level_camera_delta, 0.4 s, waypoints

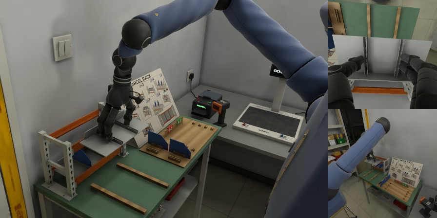R -136 528 906, -10 99 4, -50 -2 -87, 95, tips 0 -60 177, 15 58 178, -15 58 178. Base. Camera 769, 3 44 90, 100 -6 0

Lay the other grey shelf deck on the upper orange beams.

R408499553502500503485t500530497i500476498m500476498 B500500500
